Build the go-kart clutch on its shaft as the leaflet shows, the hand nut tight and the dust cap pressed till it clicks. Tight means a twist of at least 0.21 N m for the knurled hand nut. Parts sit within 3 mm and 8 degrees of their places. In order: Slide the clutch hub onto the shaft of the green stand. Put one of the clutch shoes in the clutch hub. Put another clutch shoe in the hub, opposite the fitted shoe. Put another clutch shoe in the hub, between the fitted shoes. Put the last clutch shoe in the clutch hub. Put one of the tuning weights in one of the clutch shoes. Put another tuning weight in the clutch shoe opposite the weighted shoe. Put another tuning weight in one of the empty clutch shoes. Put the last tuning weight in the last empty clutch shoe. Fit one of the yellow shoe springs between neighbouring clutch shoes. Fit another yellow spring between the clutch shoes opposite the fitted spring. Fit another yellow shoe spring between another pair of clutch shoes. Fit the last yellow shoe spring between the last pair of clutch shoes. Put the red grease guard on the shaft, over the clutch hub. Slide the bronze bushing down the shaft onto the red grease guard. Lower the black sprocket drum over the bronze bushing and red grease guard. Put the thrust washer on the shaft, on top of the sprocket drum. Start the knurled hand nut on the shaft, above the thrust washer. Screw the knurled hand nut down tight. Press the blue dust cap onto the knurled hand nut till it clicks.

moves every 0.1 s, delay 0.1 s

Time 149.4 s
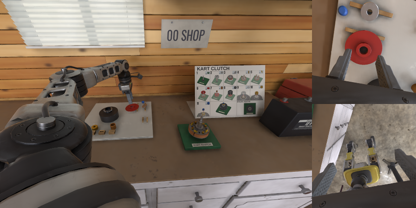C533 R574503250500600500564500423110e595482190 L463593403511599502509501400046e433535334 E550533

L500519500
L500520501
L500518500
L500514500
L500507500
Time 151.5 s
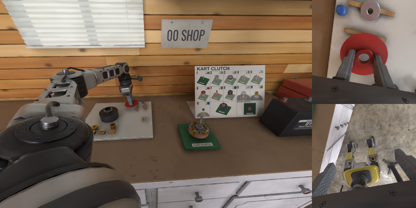C533 R574503250500600500564500423110e595482190 L463594403512599502508501400034e433535334 E550533

hold
hold
L500492500
L502482499
L509470494
L518463488
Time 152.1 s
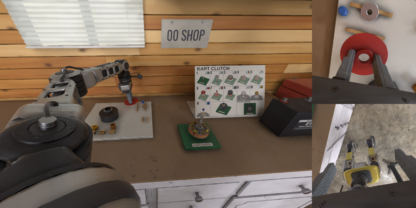C533 R574503250500600500564500423110e595482190 L464589402511599502508501400034e432534333 E550533

L531467480499500501500
L542476474499500502500
L548485470500501502500
L549491468499501502500
L549493468499500502500
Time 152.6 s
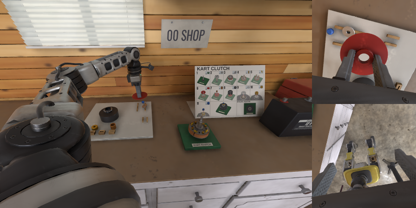C533 R574503250500600500564500423110e595481190 L484575389508600502508502400034e434533334 E550533

L550493468499500502500e519499510
L550493468
L549492468499500501500
L549493468499500502500
L549494468499501502500
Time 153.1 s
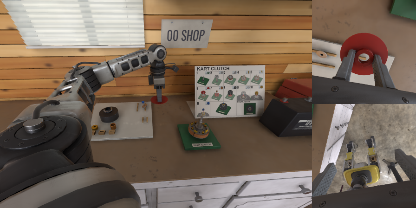C533 R574503250500600500564500423110e595482190 L511571372505600501508501400034e448534340 E550533

L549494469500501502500
L548494469500500502500e541498506
L547495470e542495504
L545498471499500501500
L541503473499500501500
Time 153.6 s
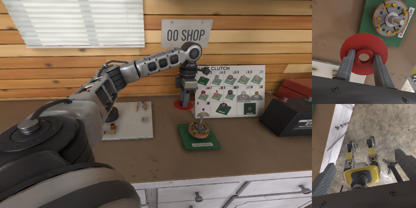C533 R574502250500600500564500423110e595481190 L538567355501600501507501400034e471532343 E550533

L536509476500500501500
L525519484500500501500
L512527492
L504524498
L501517499
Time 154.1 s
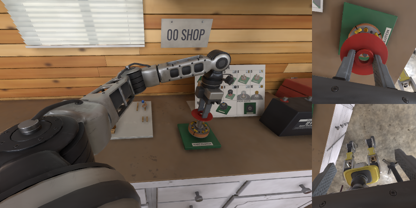C533 R574502250500600500564500423110e595481190 L551577346499600500507500400034e482536341 E550533

L500508500
hold
L500500500
L500500500
hold
L500502500
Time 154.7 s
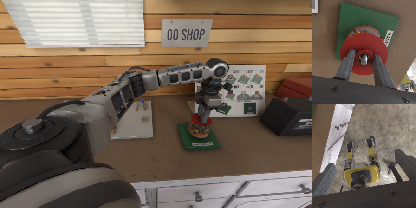C533 R574502250500600500564500423110e595481190 L552580346499600500507500400034e481537341 E550533

L500505499
L499509499
L499512500
L500515500
L500516500
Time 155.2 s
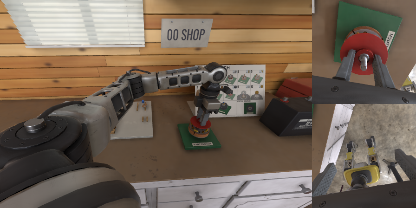C533 R574502250500600500564500423110e595481190 L552585345499600500507500400034e481540341 E550533

L500513500
L500509500
L500504500500501500500
hold
L500501500
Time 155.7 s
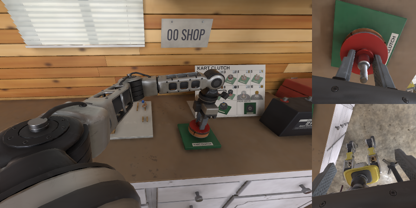C533 R574502250500600500564500423110e595481190 L552589345499600500507500400034e480541341 E550533

hold
L500501500500500500510
L500501500500500500505
L500500500
L500494500
L500486500
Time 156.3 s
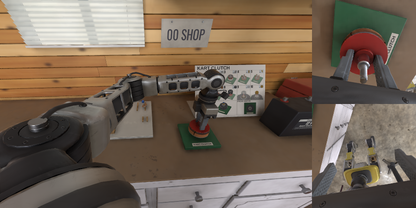C533 R574502250500600500564500423110e595481190 L552589345499600500506500400039e480541341 E550533

L500473500
L498463500e501483501
L486462502e491480503
L472468503
L457482505
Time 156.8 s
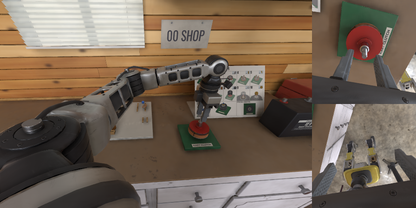C533 R574503250500600500564500423110e595482190 L547574346499600500506500400039e476534342 E550533

L448495507
L443504507
L443507506499501500500
L443509506
L443509506500501501500
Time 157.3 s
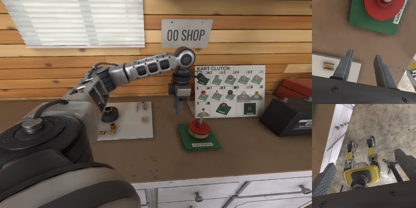C533 R574503250500600500564500423110e595482190 L518572349500600500506500400039e446534339 E550533

L443509506500501501500
L443509507
L443509507500501500500
L443509506
L444509506
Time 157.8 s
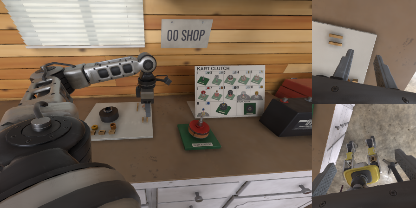C533 R574503250500600500564500423110e595482190 L487577353500600500504500400039e418528323 E550533

L445509506e466490464
L446510506500501500500e473493466
L449512506
L453515505
L459517505
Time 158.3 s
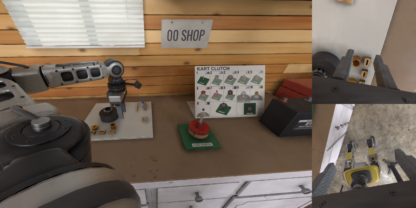C533 R574503250500600500564500423110e595482190 L458584356500600500503500400039e404524305 E550533

L472517504
L485514502500500500500
L494508500
hold
L500500500
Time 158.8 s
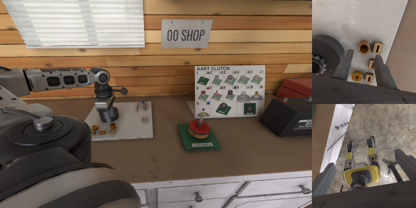C533 R574503250500600500564500423110e595482190 L447590357500600500503500400039e402522301 E550533

hold
L500501500
L501507500
L501514501
L500518501
L500520500
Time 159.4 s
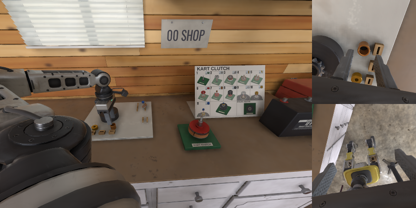C533 R574503250500600500564500423110e595482190 L447594357500600500503500400039e403523303 E550533

L500517500
L500513500
L500508500
hold
hold
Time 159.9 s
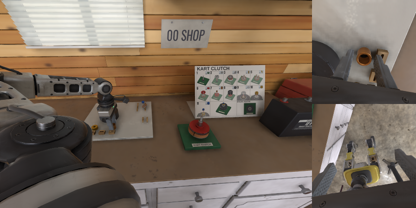C533 R574503250500600500564500423110e595482190 L447602357500600500503500400039e404523304 E550533

L500500500500501500461
hold
hold
hold
L500499500
L500496500
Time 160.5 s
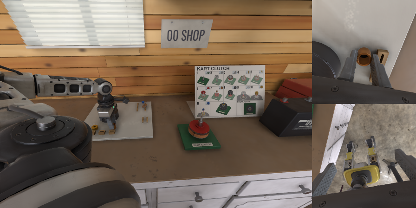C533 R574503250500600500564500423110e595482190 L447602357500600500502500400025e404523304 E550533

L500491500e498504497
L500486500e497503495
L500483500
L500485500
L500488500
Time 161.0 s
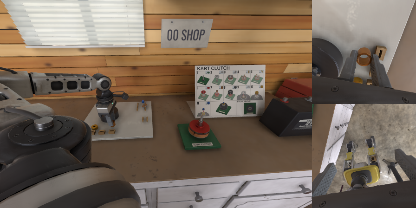C533 R574503250500600500564500423110e595481190 L447595357500600500502500400025e403523302 E550533

L500493500
hold
hold
hold
L500492500
L502482500
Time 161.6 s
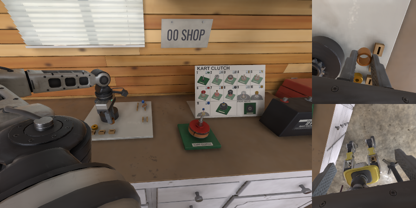C533 R574503250500600500564500423110e595481190 L447592357500600500502500400025e402522302 E550533

L509469499
L519461498500499500500
L534465496
L548475495
L556484494499499500500
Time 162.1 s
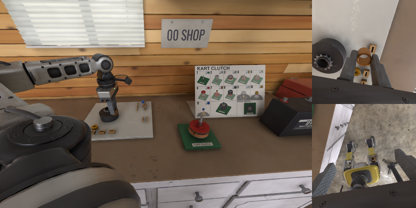C533 R574503250500600500564500423110e595481190 L458575356500600501503501400025e406523309 E550533

L558490493
L559492493
L559493493
L559493494500499500500
L559493494e550511533
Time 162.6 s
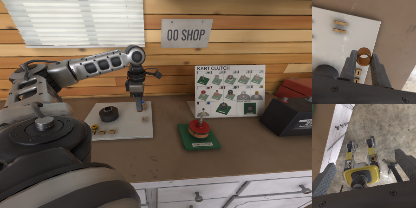C533 R574503250500600500564500423110e595481190 L490570352500600500504500400025e427531330 E550533

L559493494e552508528
L559494493e556506523
L559493493500499500500e557504518
L558494493e556497513
L556496493e551493507
